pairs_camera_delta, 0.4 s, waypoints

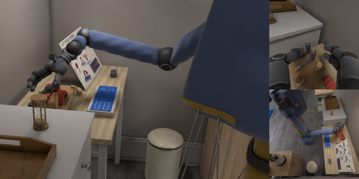R -436 -3 1492, -54 74 -40, -80 -30 52, 62, tips 0 -44 177, 15 41 178, -15 41 178. Base. Camera 801, 6 -91 -41

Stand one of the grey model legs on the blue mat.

position x=-11 y=+40 z=+4 rotation rx=+0.2 ry=+0.0 rz=-1.1 grip=-15 thumb thumb_x=+0 thumb_y=+8 thumb_z=+0 index index_x=+0 index_y=-8 index_z=+0 middle middle_x=+0 middle_y=-8 middle_z=+0 | base forward=+0 left=+0 turn_left=+0.0
